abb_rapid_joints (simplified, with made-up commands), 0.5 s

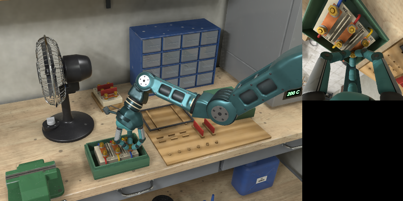R joints -6 35 65 36 -81 116, 588 113 74, 0 0 -100, -35 -94 0, 13, tips 0 -15 150, 13 8 151, -12 7 151. Torso joints 825. Base. Camera 12 836 833, 48 -70 -53, -82 -57 2
MoveAbsJ [-5.7,34.6,64.6,35.6,-81.1,116.0], v10, fine, tool0;
g_MoveTo 13.1;
Set_thumb [0.0,-15.1,149.8];
Set_index [13.3,7.7,150.6];
Set_middle [-12.2,7.1,151.1];
Set_torso [824.5];
Set_base [0.0,0.0,0.0];

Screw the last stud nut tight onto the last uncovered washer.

MoveAbsJ [-4.9,44.3,46.1,39.7,-95.4,84.2], v150, fine, tool0;
g_MoveTo 0.0;
Set_thumb [0.0,-4.8,145.5];
Set_index [-2.5,-1.5,141.4];
Set_middle [5.0,-2.5,141.1];
Set_base [0.1,0.0,0.0];
